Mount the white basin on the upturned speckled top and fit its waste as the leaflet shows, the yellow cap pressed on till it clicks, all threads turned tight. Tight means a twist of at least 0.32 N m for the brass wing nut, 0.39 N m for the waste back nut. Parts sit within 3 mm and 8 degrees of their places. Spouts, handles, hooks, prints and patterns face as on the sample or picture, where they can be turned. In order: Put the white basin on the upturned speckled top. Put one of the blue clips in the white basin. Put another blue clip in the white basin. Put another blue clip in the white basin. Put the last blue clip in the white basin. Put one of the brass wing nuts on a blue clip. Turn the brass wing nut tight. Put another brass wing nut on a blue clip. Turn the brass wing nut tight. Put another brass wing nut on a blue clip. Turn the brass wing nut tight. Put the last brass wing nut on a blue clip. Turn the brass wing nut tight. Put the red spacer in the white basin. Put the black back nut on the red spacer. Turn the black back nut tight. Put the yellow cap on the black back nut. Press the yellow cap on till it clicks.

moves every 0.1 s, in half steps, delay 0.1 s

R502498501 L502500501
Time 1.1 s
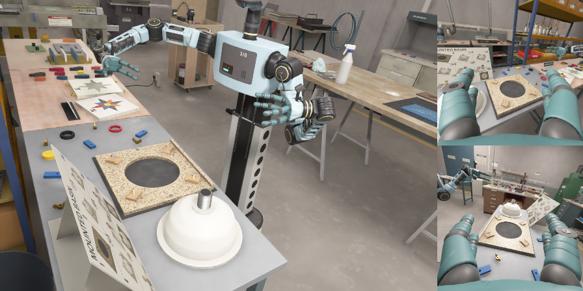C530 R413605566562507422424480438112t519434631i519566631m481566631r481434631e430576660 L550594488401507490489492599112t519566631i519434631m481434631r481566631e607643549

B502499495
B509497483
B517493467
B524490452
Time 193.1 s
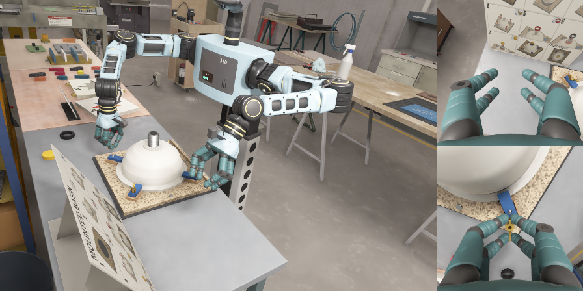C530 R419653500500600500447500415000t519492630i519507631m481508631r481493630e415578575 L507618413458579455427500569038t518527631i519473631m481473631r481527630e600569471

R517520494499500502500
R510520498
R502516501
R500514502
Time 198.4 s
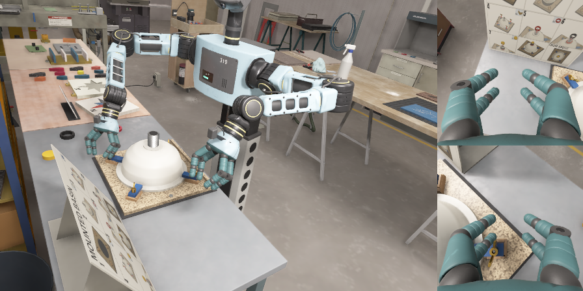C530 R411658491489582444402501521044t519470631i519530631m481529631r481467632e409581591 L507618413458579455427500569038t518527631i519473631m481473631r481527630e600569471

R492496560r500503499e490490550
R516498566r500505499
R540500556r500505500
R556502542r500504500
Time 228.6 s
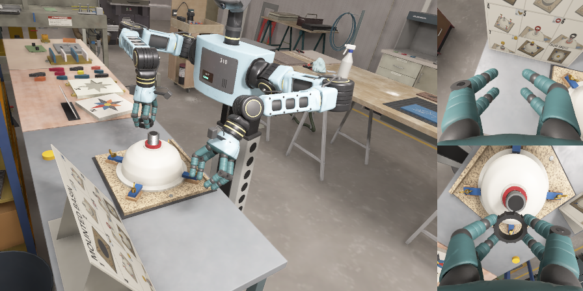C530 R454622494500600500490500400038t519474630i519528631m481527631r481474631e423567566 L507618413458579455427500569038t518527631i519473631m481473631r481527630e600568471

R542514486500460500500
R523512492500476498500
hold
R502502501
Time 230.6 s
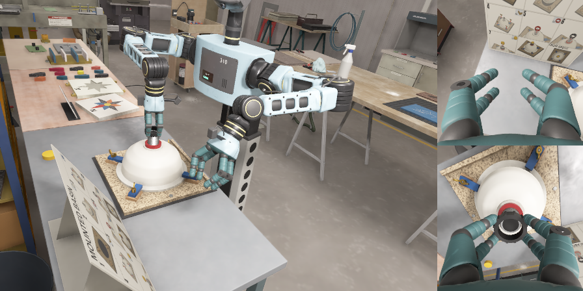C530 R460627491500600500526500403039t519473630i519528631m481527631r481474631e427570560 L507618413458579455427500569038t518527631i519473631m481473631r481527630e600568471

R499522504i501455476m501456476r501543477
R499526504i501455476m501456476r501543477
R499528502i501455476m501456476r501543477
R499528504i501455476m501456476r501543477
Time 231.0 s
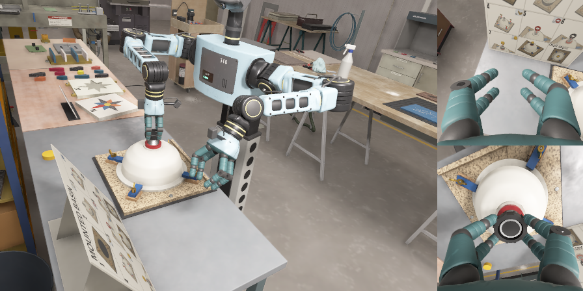C530 R460631491500600500526500403039t519473630i519528631m481527631r481474631e426571560 L507618413458579455427500569038t518527631i519473631m481473631r481527630e600568471

R499528504i501455475m501456475r502543477
R499522504i501455475m501456475r502543477
R499516502i502455475m502456475r502543477
Ri502456476m502456476r502542477
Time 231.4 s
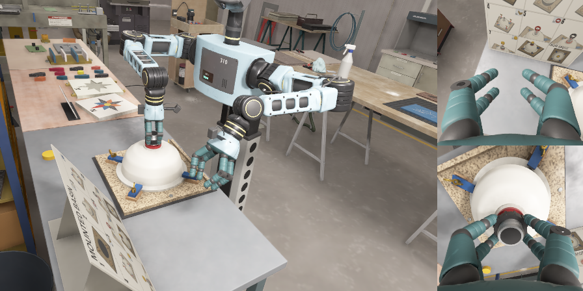C530 R460635491500600500526500403039t519473630i519528631m481527631r481474631e426574560 L507618413458579455427500569038t518527631i519473631m481473631r481527630e600568471

Ri502456476m502456476r502542477
Ri502456476m502456476r502542477
Ri502456476m502456476r502542477
Ri502456476m502456476r502542477
Ri502456476m502456476r502542477
R497506505500524500500i502456476m502456476r502542477
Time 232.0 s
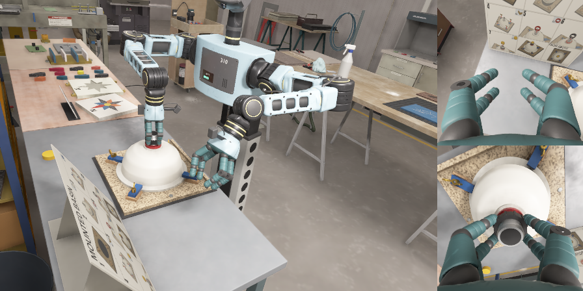C530 R460635491500600499526499403039t519473630i519528631m481527631r481474631e426574560 L508618413458579455427500569038t518527631i519473631m481473631r481527630e600568471

R499506504500568500500i502456476m502456476r502542477
R499506504500610500500i502456476m502456476r502542477e503494497
R499506504502634500500i502456476m502456476r502542477
R499504504502644500500i502456476m502456476r502542477
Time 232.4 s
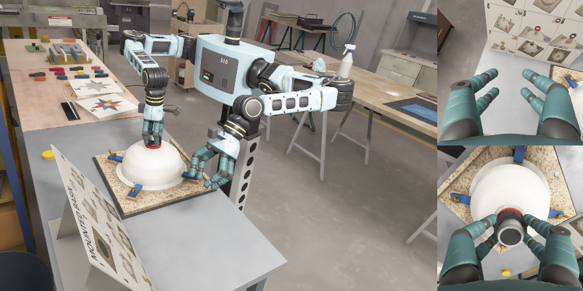C530 R460635491500600499488499401039t519473630i519528631m481527631r481474631e426573560 L507618413458579455427500569038t518527631i519473631m481473631r481527630e600568471

R499504504500648500500i502456476m502456476r502542477
R499504504500648500500i502456476m502456476r502542477
R499504504500648498500i502456476m502456476r502542477e504488499
R499504504500648498500i502456476m502456476r502542477
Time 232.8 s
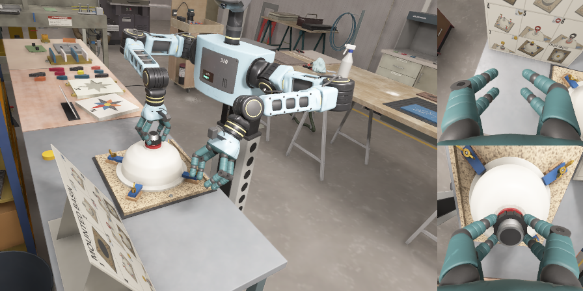C530 R461635491499600500419499442039t519473630i519528631m481527631r481474631e427572560 L508618413458579455427500569038t518527631i519473631m481473631r481527630e600567471

R499504504500648500500i502455475m502456476r502542477
R499504502500648500500i502456476m502456476r502542477
R499504502500648500500i502456476m502456476r502542477
R499504502498648499500i502455475m502456476r502542477
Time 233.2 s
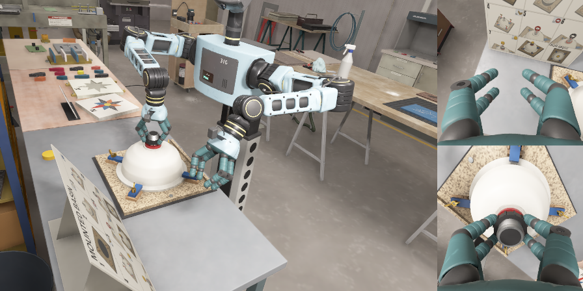C530 R461636491499600500402499520039t519473630i519528631m481527631r481474631e427570559 L507618413458579455427500569038t518527631i519473631m481473631r481527630e600568471

R499504502498648499500i502455475m502456476r502542477
R499502502498648499500i502455475m502456476r502542477
R499502502500648498500i502456475m502456476r502543477
R499502502500648500500i502456475m502456476r502543477e508482498
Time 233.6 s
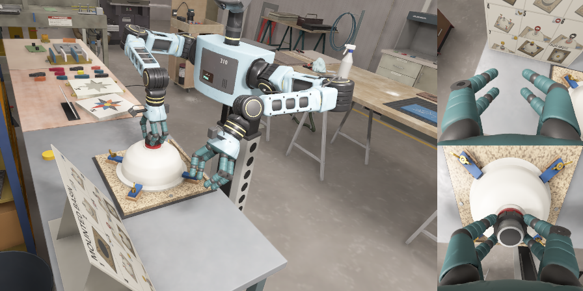C530 R461636491500600500449500586039t519473630i519528630m481527630r481474631e428568559 L507618413458579455427500569038t518527631i519473631m481473631r481527630e600568471

R497502503500648500500i502456476m502456476r502543477
R497502503498648500500i502456476m502456476r502543477
R497502503498650500500i502456476m502456476r502543477
R497502503498650500500i502456476m502456476r502542477
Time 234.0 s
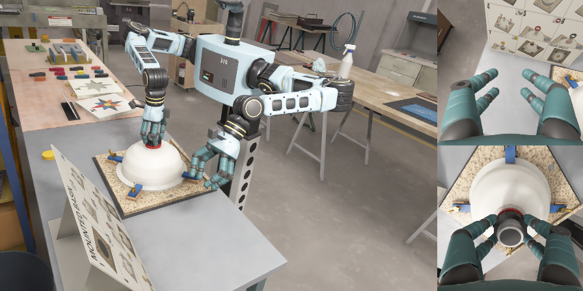C530 R461636490500600500529500596039t519473630i519528630m481527631r481474631e429566559 L508618413458579455427500569038t518527631i519473631m481473631r481527630e600568471

R497502503498648500500i502456476m502456476r502543477
R497502503498648500500i502456476m502456476r503543477
R497500503498648500500i503456475m503456475r503542476
R497500505500648500500i503456475m503456475r503542476
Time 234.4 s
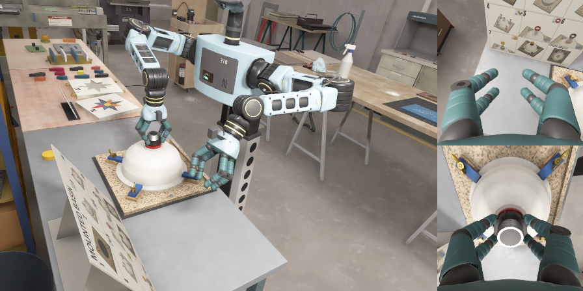C530 R461636490500600500590500543039t519473630i519528630m481527631r481474631e430563559 L507618413458579455427500569038t518527631i519473631m481473631r481527630e600568471

R497500505500648500500i503456475m503456475r503542476e514476497
R497500505500648500500i503456476m503456476r503542477
R497500505500648500500i503456475m503456475r503542476
R497500505500622500500i503456475m503456475r503542476
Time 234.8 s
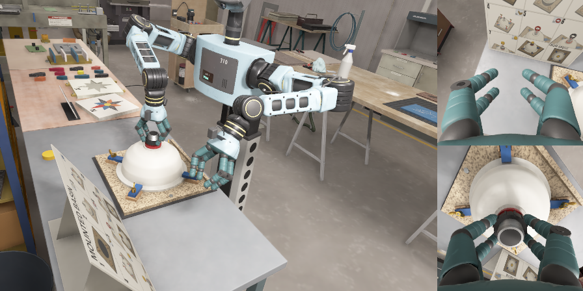C530 R460636490500600500592500462039t519473630i519528630m481527631r481474631e431560559 L507618413458579455427500569038t518527631i519473631m481473631r481527630e600568471

R497500505500578500500i503456475m503456475r503542476
R497500505500538502500i503456475m503456475r503542476
Ri503456475m503456475r503542477
Ri503456475m503456475r503542477
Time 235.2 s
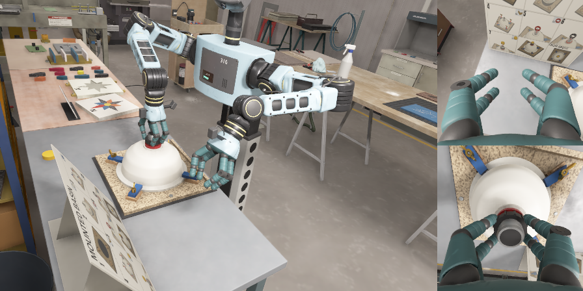C530 R460636491500600500567500426039t519473630i519528630m481527630r481474631e432557559 L508618413458579455427500569038t518527631i519473631m481473631r481527630e600568471

Ri503456475m503456475r503542476
Rt499522493i502464484m502465484r502534485
R497500505500496500500t500508499i501487497m501487497r501512497
R497500505500490500500t500499500i500501500m500501500r500499500
R497500505500468500500t500497500i500503500m500503500r500497500
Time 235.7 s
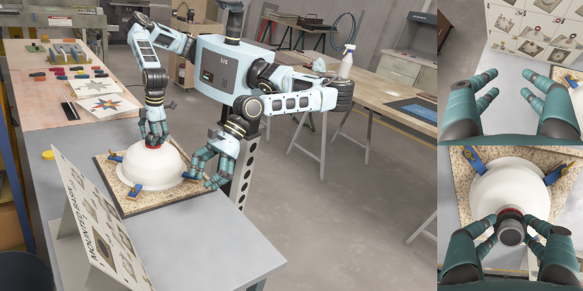C530 R460636491500600500567500426040t519473630i519529631m481528631r481473631e433557559 L507618413458579455427500569038t518527631i519473631m481473631r481527630e600568471

R499500502500440502500t500495500i500504500m500504500r500495500
R500500502500408502500t499492500i500505500m500506500r500491500
R500500502500384502500i500505500m500506500r500493500
R500498502500370500500t499496500i500504500m500506500
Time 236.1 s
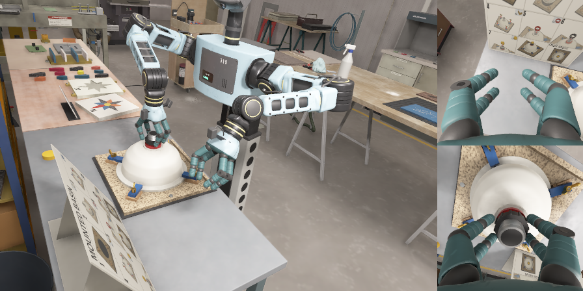C530 R460636491500600500589500454053t519467630i519535631m481533631r481467631e432558559 L507618413458579455427500569038t518527631i519473631m481473631r481527630e600568471

R501498504500364500500i500501500m500502500
R503498503500360500500i500499500
R501500504500360500500t500500501m500499500
R500500502500360500500
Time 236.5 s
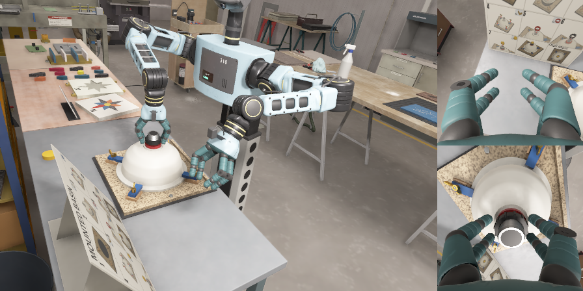C530 R460636491500600500596500529057t518464630i519537631m481537631r481464631e430562559 L507618413458579455427500569038t518527631i519473631m481473631r481527630e600568471

R500500502500362500500
R501498504500362500500
R501498504500360500500
R501498504500360500500
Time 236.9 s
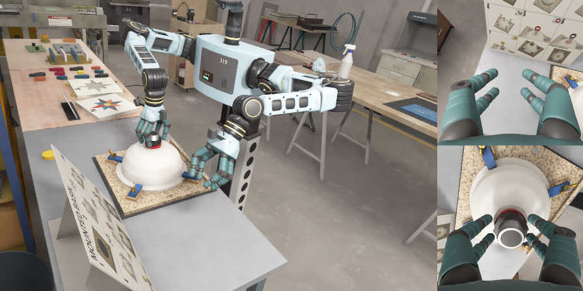C530 R460636490500600500547500588056t518464631i519536631m481536631r481464631e429565559 L507618413458579455427500569038t518527631i519473631m481473631r481527630e600568471

R501500504498360500500e500508498
R501500504498362500500
R501500504498362500500
R501498504500360500500
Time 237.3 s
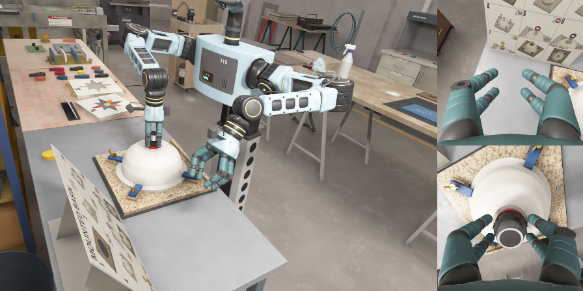C530 R461636491500600500471500596056t518464631i519536631m481536631r481464631e428567559 L507618413458579455427500569038t518527631i519473631m481473631r481527630e600568471

R499498506500360502500
R499498506500360502500
R499500504500362500500
R499500504500362500500
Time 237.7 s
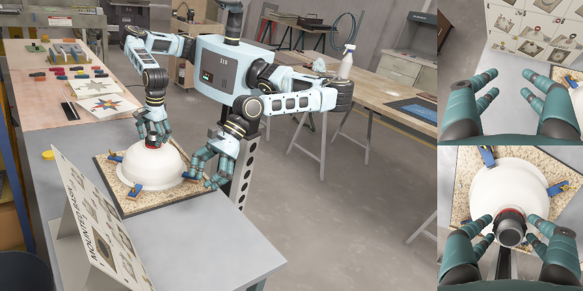C530 R461636491499600500411500546056t518464631i519536631m481536631r481464631e428569559 L507618413458579455427500569038t518527631i519473631m481473631r481527630e600568471

R499500504500360500500
R499500504500360500500
R499500504500360500500
R499498502500360500500
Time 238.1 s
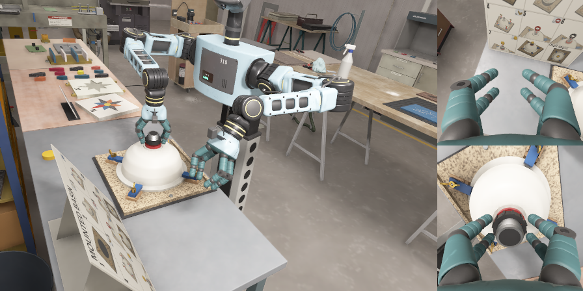C530 R460636491500600500405500469056t518464631i519536631m481536631r481464631e427571560 L507618413458579455427500569038t518527631i519473631m481473631r481527630e600568471

R499498502500360500500
R499498502500362500500e501504498
R500498502500362500500
R499498502500362500500
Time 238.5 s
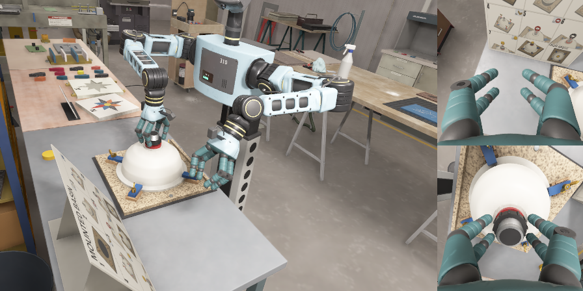C530 R460636491500600500455500411056t518464631i519536631m481536631r481464631e426573560 L507618413458579455427500569038t518527631i519473631m481473631r481527630e600568471

R500500502500368500500
R499500502500404500500
R499500504500446500500
hold
